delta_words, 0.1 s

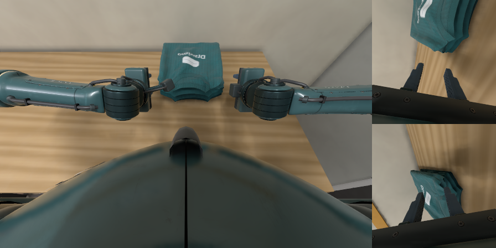R 166 325 363, -1 55 84, 1 84 -55, 41. L -124 323 363, 0 54 84, -1 84 -54, 43. Base. Head 0 57. Camera 1277, 0 84 54, 100 0 0

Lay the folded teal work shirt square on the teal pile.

R up 2 tipaway 0 L up 2 tipaway 0 B500500500 E500499
